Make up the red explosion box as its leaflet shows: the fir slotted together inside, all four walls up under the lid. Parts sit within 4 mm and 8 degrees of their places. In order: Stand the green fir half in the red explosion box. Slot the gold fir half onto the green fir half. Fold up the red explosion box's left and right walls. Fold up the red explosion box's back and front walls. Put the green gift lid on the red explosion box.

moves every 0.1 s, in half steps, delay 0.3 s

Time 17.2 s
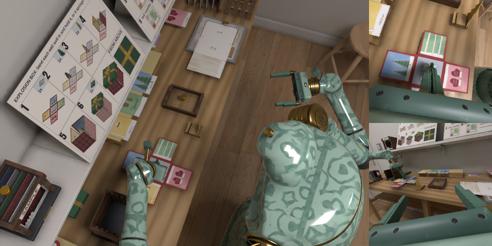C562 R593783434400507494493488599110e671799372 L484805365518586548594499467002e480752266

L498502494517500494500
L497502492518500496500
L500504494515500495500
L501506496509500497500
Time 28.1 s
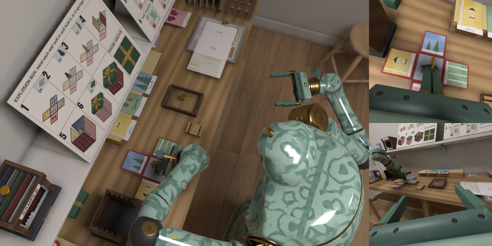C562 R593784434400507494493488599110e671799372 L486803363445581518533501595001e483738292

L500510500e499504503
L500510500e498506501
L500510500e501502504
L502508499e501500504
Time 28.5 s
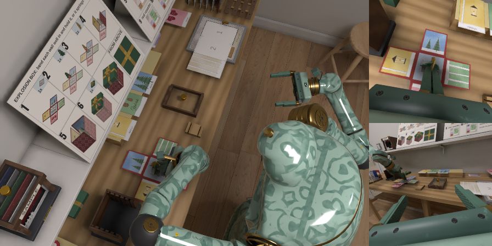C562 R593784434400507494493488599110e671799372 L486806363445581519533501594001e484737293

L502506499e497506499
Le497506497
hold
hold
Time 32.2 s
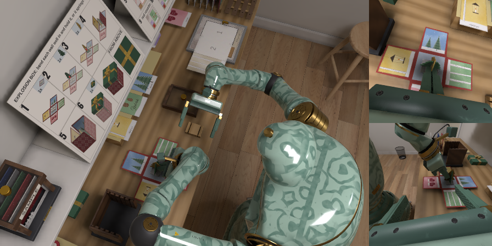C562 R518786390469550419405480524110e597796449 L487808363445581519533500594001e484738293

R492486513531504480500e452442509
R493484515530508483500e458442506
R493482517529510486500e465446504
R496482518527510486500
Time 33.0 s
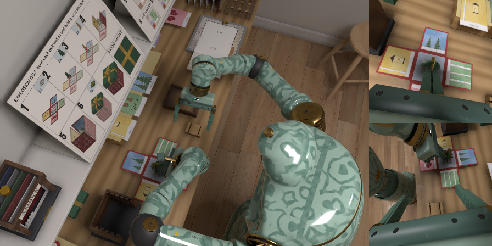C562 R514781394486586450403498525110e576773453 L487808363445581519533500594001e484738293

R499488509511506494500
R500490506508506497500
hold
R501498502
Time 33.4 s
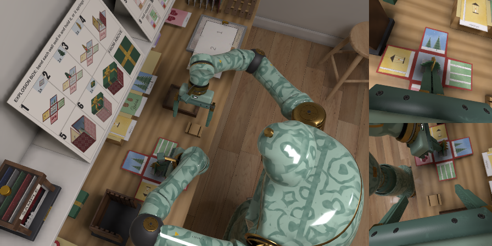C562 R514778397488592462405500531110e573765453 L487808363445581519533500594001e484738293

hold
hold
hold
L500500500500500500500
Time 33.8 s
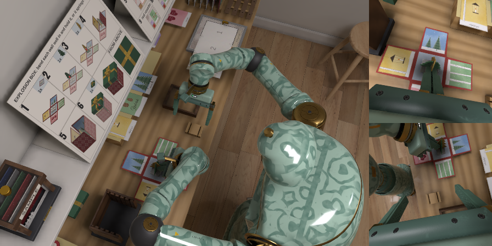C562 R514777398487593464406500533110e572763453 L487808363445581519533500594001e484738293

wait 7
R492508503500500500488 L502498499500500500521
R480522509500500500460 L502498499500500500523
R464540517500500500460 L506492498
R450552522500500500460 L513482495500500500506
R446564521500500500460 L516472486503500497500
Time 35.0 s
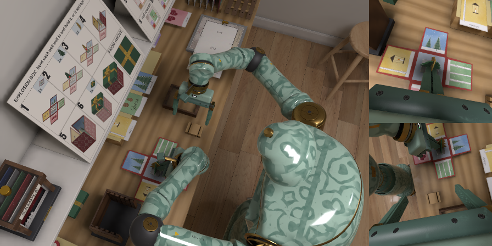C562 R513777398487593464406500533110e572763453 L487808363444581519533500594010e484738293

R449570518500500500460 L513466476508502493510
R462574505 L500476464517502488500
R476578492 L487488456524502483509
R486578479 L478494449529502479500
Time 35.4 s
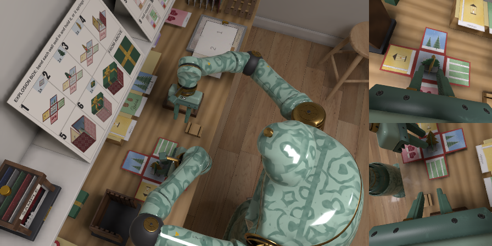C562 R504788403488592464406501533030e570767451 L489804362445581520533499594030e484736292

R493572479e498548484 L473496448531504479509
R496556482 L472496446531504479500
R496536489 L473496448529504479510
R498516494 L473496448529504479500
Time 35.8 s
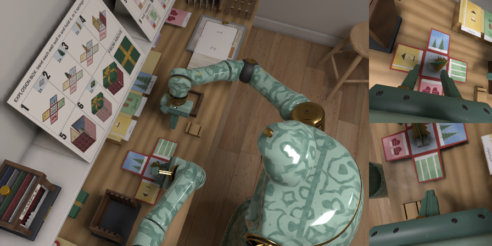C562 R497805402488592464406501533000e568774448 L487801353455583534533481592049e481741270

R502504499 L474500450529502479504
L479512459522502484500
L486524471516502490500e533518448
L493530486509500495500e518512472
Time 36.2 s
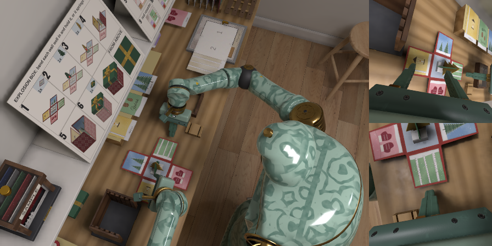C562 R496813399488592464406501533000e568780446 L481800342470580552531456584068e487751242

L498526494
L502516499
hold
hold
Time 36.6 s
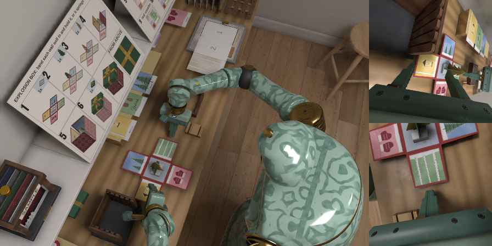C562 R496813399488592464406500533000e568780446 L477805336477575562527443578072e494756229

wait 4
R502498499
hold
hold
hold
R496504495 L505510507500502500500
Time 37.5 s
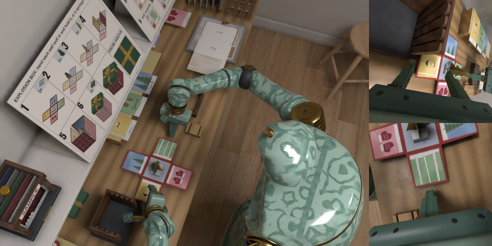C562 R497813399488592464406500533000e568780446 L477807336477575562527443578072e494757229

R492512490 L508520512
R493518487500498500500 L509524514
R496518489 L507522514
R499510492 L507514513
R500504494 L505504509
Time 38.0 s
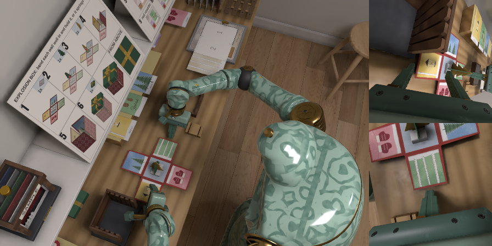C562 R495815398488593464406501533000e568781445 L478810337478575562527443578072e493758231

R500496494 L502496506
R499492496 L501492502
R499486498 L501486502
R501484497 L503482501
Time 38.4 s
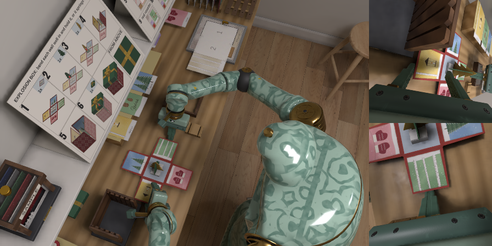C562 R495817396488593464405501532000e567782444 L479812340478575562527443578072e492760233

R501482496 L503480503
R500480494 L504478505
R497476491498500501500 L505474509500502500500
R495472487496500501500 L504470511498502501500
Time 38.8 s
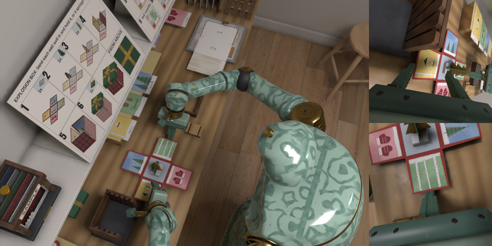C562 R495815396488593464405500532000e566781444 L479809340477575562527443578072e492759234

R494470483496500501500 L502468518495500504500e484476527
R493470479496500501500 L502470525494498506500e479472537
R491470474494500502500 L502470531493496509500
R488470466494500502500 L502472535494494508500
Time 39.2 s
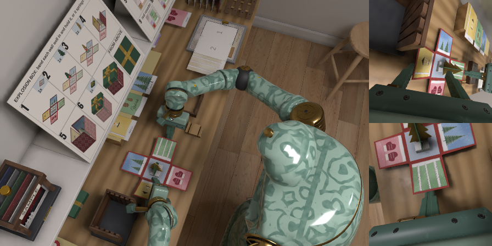C562 R494809394488592463405501532000e565779444 L480804342477575562528444578072e491757235

R486476460494500502500 L504474541497496510500
R485482457491500503500 L505480543501496508500
R485492457484500508500 L503486544508496504500
R486502460476500511500e503544480 L501492540513496502500
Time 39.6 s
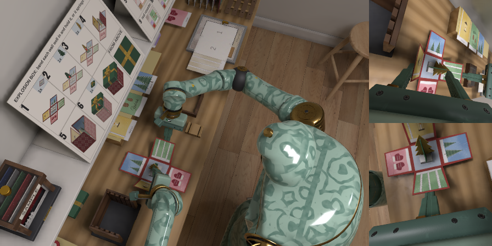C562 R492803388487590459405501532000e561777442 L480798349471577557529450582072e486751244

R487508464470500511500e514558480 L503496537513498502500
R488512466466500512500 L504500535511498500500
R490514472466502512500 L505506532505498502500
R494514477468502511500 L507508527499498504500
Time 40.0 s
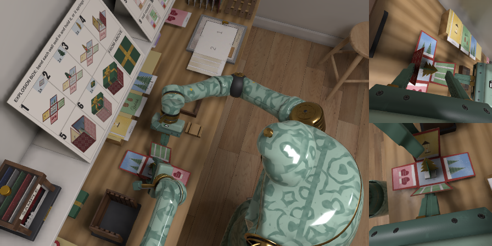C562 R488802379482583448405500532000e559782438 L481795358467572561528446579072e483751253

R496512482472500510500 L510512522486498509500
R497510486475500509500 L509514518475498513500
R499508490481500507500 L508514516470498517500
R500506494487500505500 L506512511468498518486e500454577
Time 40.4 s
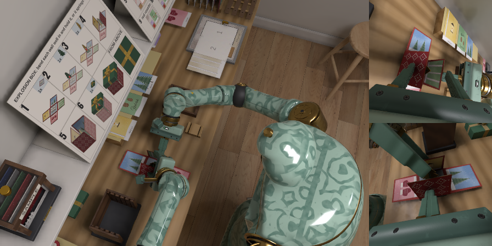C562 R486805373476567430406500533000e563794434 L482797364465571561528445579072e481753260

R502504499496500501500 L503512501467498514500e505452568
R503508503506500498500 L500512494468498511477
R503508508513500495500 L499510492470500511500
R503512508521500493500 L499512492470500511495
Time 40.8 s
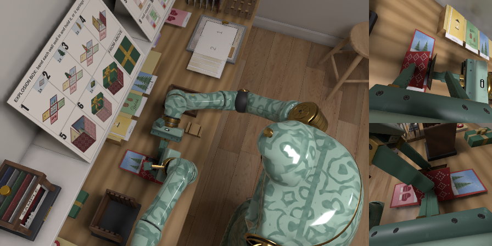C562 R486807372473556422405500533000e567800431 L483800367455578544532468589058e480746275

R503510509525500491500 L499510492472500510500
R505510509526500491535 L500506494477500508500
R506510511529500492500 L501504496487500505500
R505512515531500491540
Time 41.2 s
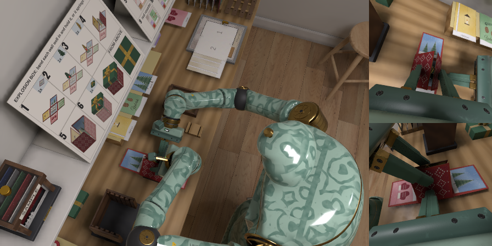C562 R486809373476566429405500533000e566798433 L482803365448582526534492594042e482738286

R506512517532500489540
R505510515532500489540
R505508513532500489538e473464495
R503506509530500489500
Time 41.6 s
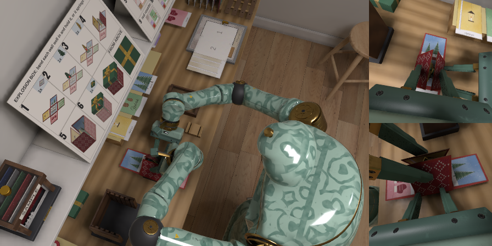C562 R487812376481581444405500533058e562791435 L482803365446582519534500594043e484736291

R502504506519500493500
hold
hold
hold
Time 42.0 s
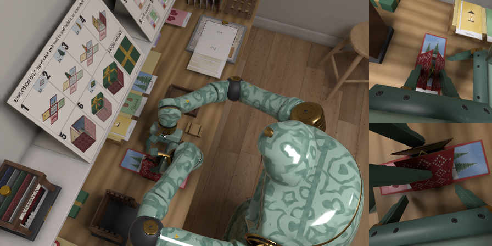C562 R488814378488592463405500533110e556783434 L482803365446582519534500594043e484736291

R493506498
R487514498500502500500
R488514496
R494510494
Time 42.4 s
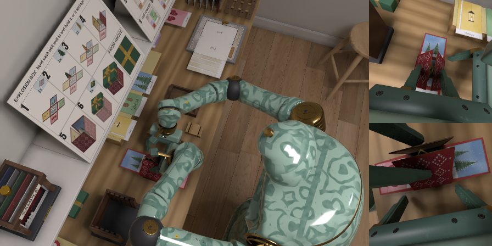C562 R488814379488593464405500533110e555782434 L482803365446582519534500594043e484736291

R497504492
R499500492494500502500
R499498492485500505500
R500496494474500509500
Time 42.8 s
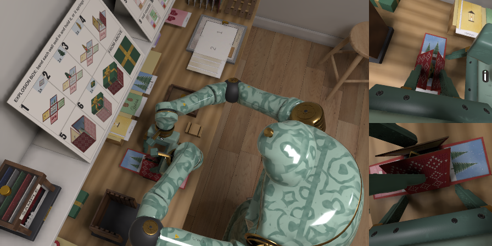C562 R486817378488593464406501533110e554783432 L482803365446582519534500594043e484736291

R500496494468500511500
R500494494466500512500
R498492494466500512500
R499490496470500511500
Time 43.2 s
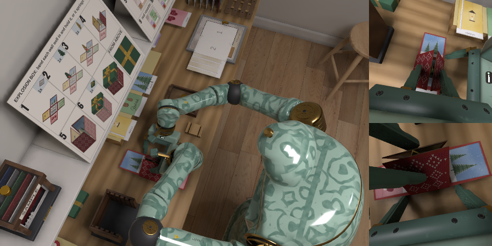C562 R485817376484586452406501533110e557787433 L482803365446582519534500594043e484736291

R501488496475500509500
R500484494479500507500e516526492
R499480492481500507500
R498478488483500506500
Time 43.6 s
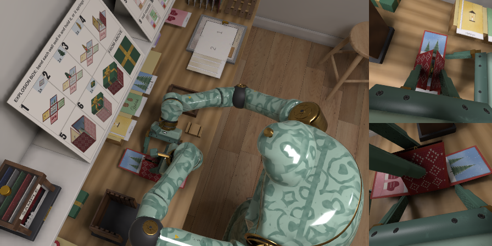C562 R485816376477572434406501533110e564795434 L482803365446582519533500594043e484736291

R497476484485500505500
R495472480485500505500
R495476479487500505500
R495480479489500504492
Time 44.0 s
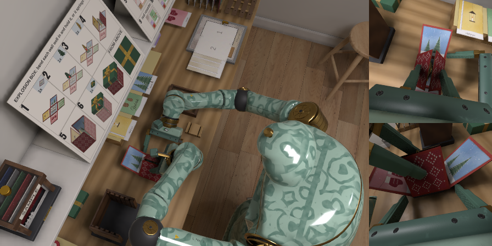C562 R485812375474562426406501534110e566799432 L482803364446582518533501594044e484735291

R497486484
R499490490498500501480
hold
R501496496
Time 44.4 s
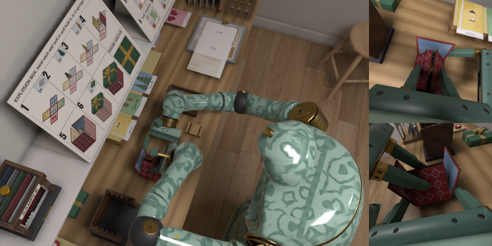C562 R483808371472555421406501533102e566801430 L482803365446582519534501594043e484736291

R501500496 L503500501500502500500
R501502496500500500493
R501502497500500500504
hold
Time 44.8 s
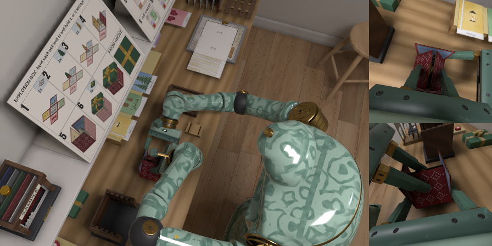C562 R483807371472555421406500534088e566801430 L482803364446582518533500594043e484736291

R499500498499498498500
hold
hold
R501500497
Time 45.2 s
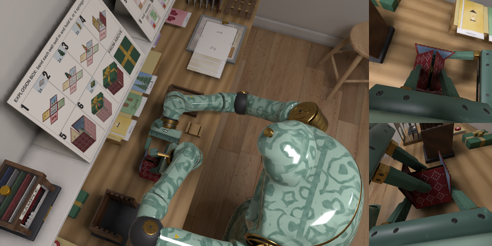C562 R483808371471554421406500534088e566801430 L482803365446582518533501594043e484736291

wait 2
R501502497
R501504497
R501506497
R501508497
R502498499500500500500 L502498499500500500500
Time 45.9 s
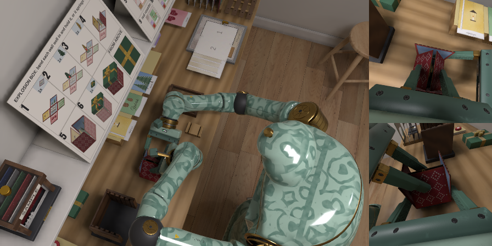C562 R483808371472554421406500534088e566801430 L482803365446582518533501594043e484736291

R501498497
hold
hold
hold
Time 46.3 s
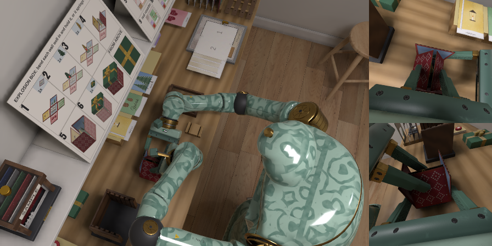C562 R483808371472554420406501533088e566801430 L482803365446582518533501594043e484736291

R500500500
L500500500500500500509
R499500498502500499500
L502498499
L506486498
L511472496502500499506
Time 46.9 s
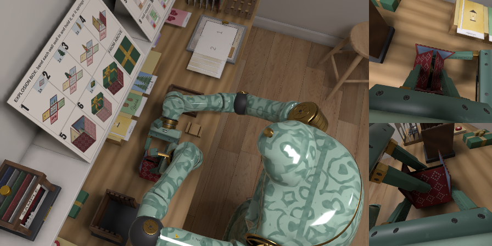C562 R483808371472554420406501533088e566801430 L482803365446582518533501594052e484736291

L516452492503500501500
L517434488501500504504
L498422471503500508500
L476420456505500513500
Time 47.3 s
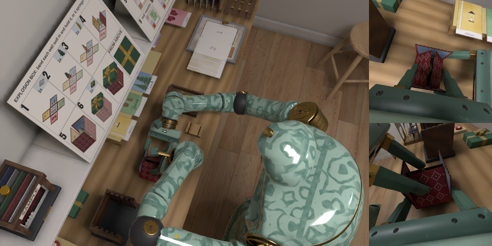C562 R483808370473554421406501533088e565801430 L483801364447583518533501594058e484734291

L452440460505498515500
L437464478503496516500
L422490496503496516500
L415510507505496515500
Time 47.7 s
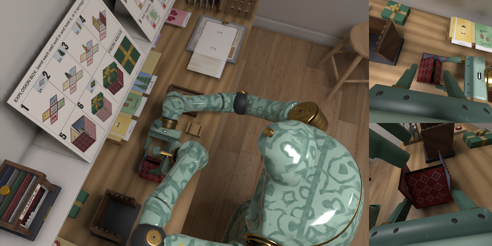C562 R483808371472554421406501533088e566801430 L482786359442579520533500594062e486725283

L412526514505494515500
L408536522505494515500
L409544526503494516500e491532529
L411548525504496518500e496524536
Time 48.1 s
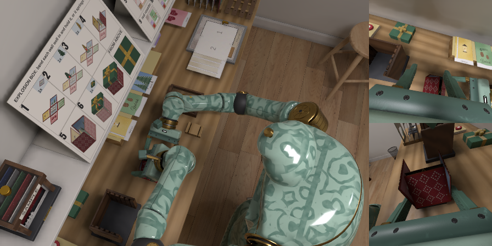C562 R483808370472554421406501533088e566801430 L467782357433571521531500595062e485726277

L415550524505496515500e494534532
L414550520504498511500
L407542514501500502500
L401532509500502494500
